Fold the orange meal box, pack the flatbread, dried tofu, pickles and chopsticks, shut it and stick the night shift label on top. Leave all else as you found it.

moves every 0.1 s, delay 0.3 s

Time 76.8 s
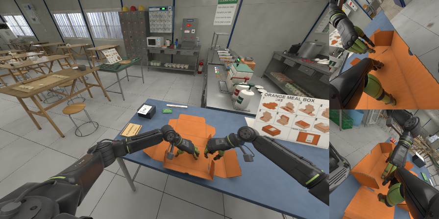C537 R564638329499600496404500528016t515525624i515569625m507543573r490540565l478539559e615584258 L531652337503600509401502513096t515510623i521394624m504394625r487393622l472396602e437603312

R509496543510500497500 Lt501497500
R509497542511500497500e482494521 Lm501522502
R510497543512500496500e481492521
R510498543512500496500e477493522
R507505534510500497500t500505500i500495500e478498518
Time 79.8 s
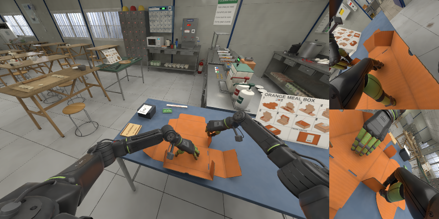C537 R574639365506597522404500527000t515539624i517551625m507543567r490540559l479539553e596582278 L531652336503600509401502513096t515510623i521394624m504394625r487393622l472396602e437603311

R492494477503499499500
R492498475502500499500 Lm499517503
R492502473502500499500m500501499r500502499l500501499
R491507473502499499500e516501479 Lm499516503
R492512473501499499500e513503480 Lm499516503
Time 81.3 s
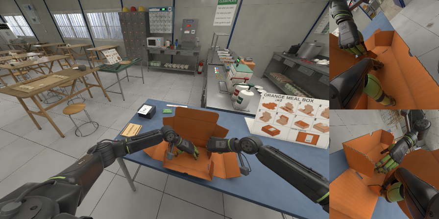C537 R567641339510591539404499527000t514539624i517550625m507545563r490543556l478542551e618587251 L531653337503600509401502513096t514510623i521394624m504395625r487393622l472396602e437604312

hold
hold
R500513499 L493494500m499514503
R500513500 L491472500498499505500
L486455501497502499500t499502501m500504500
L477450499495505493500t497504501m501490498
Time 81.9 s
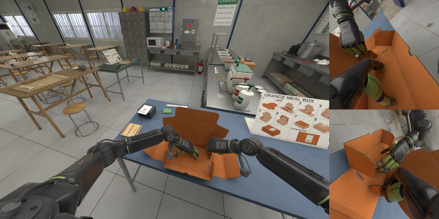C537 R567641339510591540404499527000t512539624i517550625m507545563r490543556l478542551e619587250 L530652337502600508401501513096t517509622i521394624m503394626r487393622l472396602e437603312

L471451499493506491500m501487497
L469457499493506490500
L462486496495506485500
L454518492496506481500
L450532491496506479500
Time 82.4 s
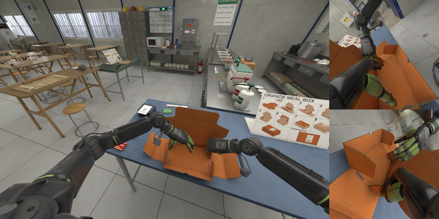C537 R567641338510591539404499527000t512538624i517550625m507545563r490543556l478542551e619587249 L519629336511599500402510519096t515512623i521394624m504396626r487393622l472396602e427596314

L454530492497506480500
L472519495498503488500e481506478
L491507498499501496500
hold
hold
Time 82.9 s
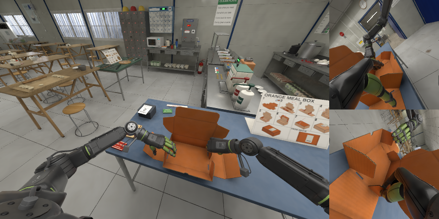C537 R567641338510591539404499527000t512538624i517550625m507545563r490543556l478542551e619587249 L497637331542590491414543527096t515512623i521394624m504394625r487393622l472396602e405601297

hold
hold
L501501501
L502502501
hold
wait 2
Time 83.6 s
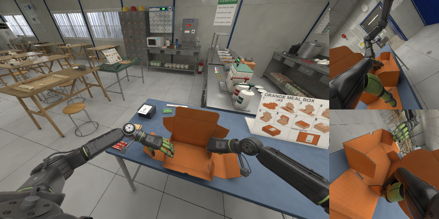C537 R567641338510591539404499527000t512538624i517550625m507545563r490543556l478542551e619587249 L497638331543590490414544527096t515512623i521394624m504394625r487393622l472396602e403601295

Lt501500500i500499500
Lt524486503i501492497m500495500r500499500
Lt553455494i502479488m500485497r499490497l499498498
Lt558426475i504470480m500470490r497479491l496495496
Lt529411456i504473479m500462481r496475486l491487490
Lt490425457i503483485m500474485r496475481l489482484
Lt477455473i502491491m500487490r498484486l492485485
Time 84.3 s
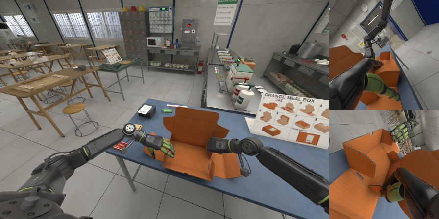C537 R567641338510591539404499527000t512538624i517550625m507545563r490543556l478542551e619587249 L497638331543590491414544527096t542498625i522387621m504388625r487390621l472395602e403601295

Lt487483488m500493493r499490491l496494493
Lt493494497i501494493r500496496l499497496
L501504500t496497499r500498498l499498497
L501517499501500499500t495498501
L502526499501500498500t497499500
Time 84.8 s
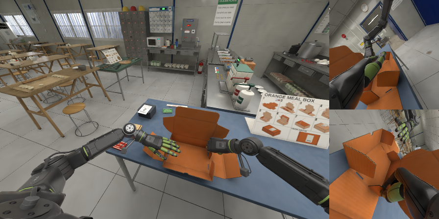C537 R567641338510591539404499527000t512538624i517550625m507545563r490543556l478542551e619587249 L497638331543590490414544527028t560399575i526362603m504350605r483357600l461379588e403601295

L503524504502500498500t501500500
L504517511t501500500
L505510517502500499500t499500500i500497496
L507505521502500499500t501500500
L508503523t499500500
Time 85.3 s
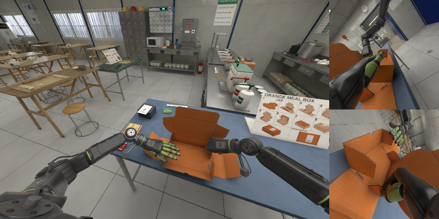C537 R567641338510591539404499527000t512538624i517550625m507545563r490543556l478542551e619587249 L498647332545589492416546528028t556396574i527360601m504347602r483355598l460379588e406606293

L507505523i500497496
L507508522498500501500
R500510499 L507509519495500500500t498500502
R500503501497501500500 L506510513493500499500
R499497502496502500500 L505511507492500499500t499501503
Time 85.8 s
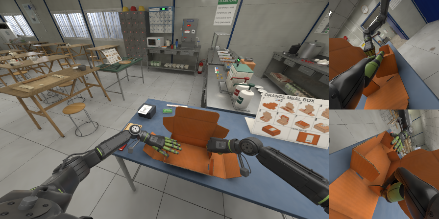C537 R567641339510591539404499527000t512538624i517550625m507545563r490543556l478542551e619587250 L501650342547588494416546529028t556396573i526360601m504347602r483355598l460379588e415608299

R499497502 L504510500491500499500
R499499500499500500500 L504509495491500499500t500502503
L504509493493499499500t500502502
L504511494495499499500t500501502
Lt500501502l499500499
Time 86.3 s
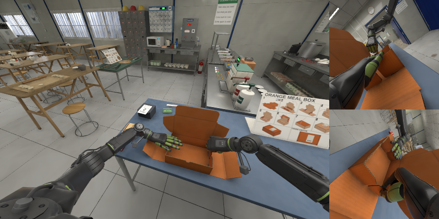C537 R566640338511593536404500529000t513538624i517549625m507545563r490543556l478542551e618586250 L504654347549585481418552523028t555396574i526360601m504347602r483355598l461378587e426609303

Lt499501502
Lt500501502l498501500
Rt504526489 Ll498503502
Rt502517494i503484493 L498510497497500502500l497501499
Rt501504499i501496499 Lt501501502l497501499
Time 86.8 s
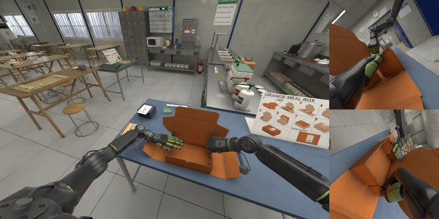C537 R566640338511593535404500529000t513538624i517549625m507545563r490543556l478542551e618586251 L506654346553582478420557520028t554396575i526359601m504347602r483355598l462376584e428610303

Rt500498500i500501500 L499510497t502502501l497501498
Rt500497500i499503501 Lt500501501l498503501
R500499500t501494499i499508500m500500501r500499501l500500501 Lt497500502l498501498
Rt502483499i498524499m500499505r500498504l500498504 Lt494500504
Rt502485499i498522499m500499506l501497504 Lt498502504l500499499
Rt501493500i499513500m500497505r500498506l501499503 Lt500503504
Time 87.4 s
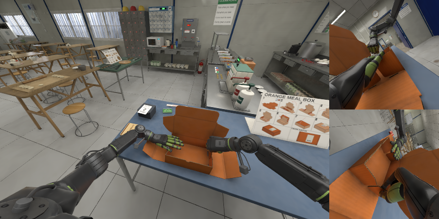C537 R566640339511593536404500529000t513534625i517550625m507545563r490543556l478542551e618586251 L506655346552582477420557519028t557396573i526359601m504347602r483355598l459377584e429610303

Rm499500506r500499504l500500502 Ll501501502
Rt500503501m499500505r500500504l500500502 Lt500503504l501501503
R499494499t500492500i500508500m500500502r500500503 Lt501503504l502501503
R499479497t500488500i500512500m500500502l500500502 Lt502503504l502502503
R501465493r500500502 Lt502503504l501502503
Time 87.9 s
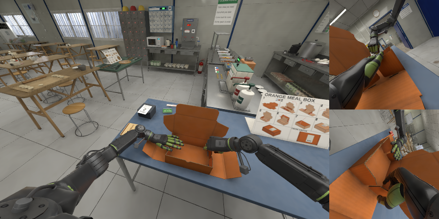C537 R566640338511593535404500529021t515521624i515572625m507543570r490540562l478540555e618586250 L506655346552582476420557518027t554395573i526359601m504347602r483355598l458376581e429610303

R507460486l500500502e514478489 Ll500503504
R518464480499502503500i500502500l501499502e517480478 Lt502503504l500504505
R532477480498507512500e517490465
R543489482497513521500e515497458 Ll500502503
R549495483496515524500 Ll500502503
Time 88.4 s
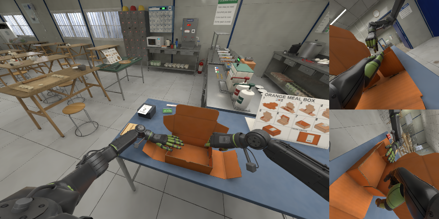C537 R568627335511593536404500529038t515511624i515583625m506543574r490541566l478540558e622580248 L506655346552582476420557518028t554396574i526359601m504347602r483355598l460376583e429610303

R543496486497513521500
R524497493498508512500 Lt502502503l499502502
L497509497
hold
Lt502503503
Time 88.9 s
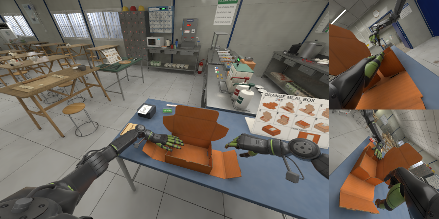C537 R588620325486594532417471548039t515510624i515584625m506543574r490541566l479539559e628577228 L506654346552582476420557518029t555396575i526359600m504347602r483355598l461377585e428610304

Lt503503503l499502502
Lt502503503
Rt500499500i500502500m500500502 Ll499502503
Rt500493501i502508501m499501515r500497507l500500502 Ll499501502
Rt500486501i504512501m498518538r498504532l501498518
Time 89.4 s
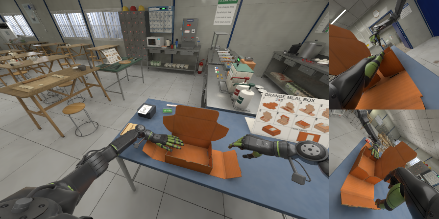C537 R590620325484594531419469550039t515510624i515584625m506543574r490541566l479539559e629577226 L506655346552582476420557518028t556396574i526359600m504347602r483355598l460378585e429610304

Rt500482499i505517499m498550547r496534552l498515542 Lt502502502
Rt500485498i504511499m499558533r499559547l494550544 Lt501502502l500503503
Ri502509498m500545512r500560522l491561525
Rm500521501r498531504l494548502 Lt501501502
Rr499515498l499521494 Lt504503502
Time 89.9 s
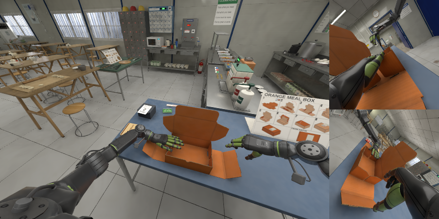C537 R590620325484594531419469550078t515494624i519600626m504574621r490556611l479543592e629577226 L506654346553582477420557519029t555397575i526359600m504347602r483355598l460376584e429610304

Rm500502500r499507499 Lt503502502
R502503501500500504500l501504498
R505509503500500509500 Lt502502503
R507513504500500512500l500502499 Lt502503503
R508514505500501513500
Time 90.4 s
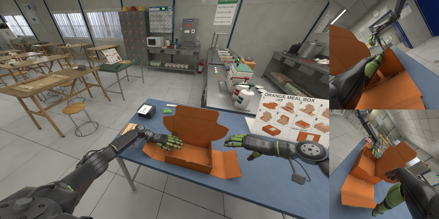C537 R590620325483593531419469550096t515488623i521606624m504606626r488606622l472602604e629577226 L506655346552582476420557519028t555396574i526359600m504347602r483355598l460377585e429610304

R508514505500501513500 Lt503503503
R508514505500500513500 Lt500502502
R504517503502500512500
R499522501505501510500 Lt500502503
R496525499507501510500 Lt501502503
